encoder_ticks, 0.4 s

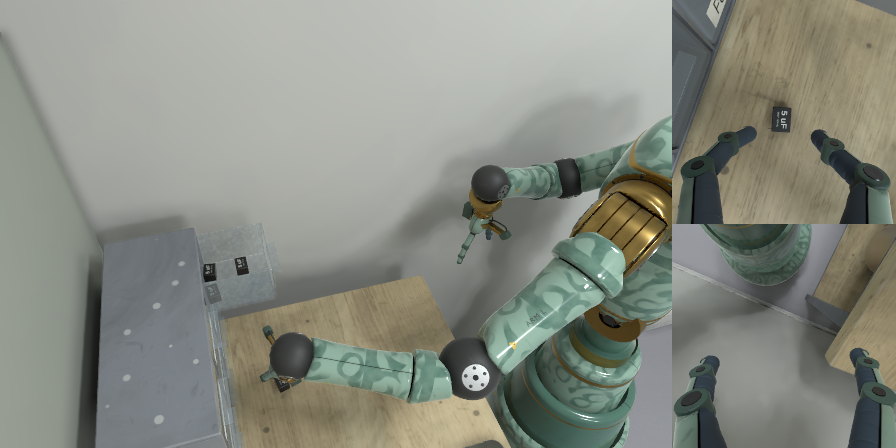R joints 47 1 -67 104 -134 115 173, 279 86 98, -3 0 -100, 0 100 0, 83, tips 0 -50 96, 0 49 97. L joints 13 54 25 59 63 -81 39, 341 546 75, 41 -13 -90, -20 -98 4, 36, tips 0 24 96, 0 -23 97. Torso joints 372. Camera -61 791 893, 52 -48 -71, -68 -74 0
2583,2055,1286,3228,518,3359,4014,83,0,-50,96,0,49,97,2192,2661,2329,2715,2768,1127,2488,36,0,24,96,0,-23,97,372

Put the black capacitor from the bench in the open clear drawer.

2583,2055,1286,3227,518,3359,4014,83,0,-49,96,0,49,97,2256,2626,2277,2600,2746,1196,2419,36,0,23,96,0,-24,97,372
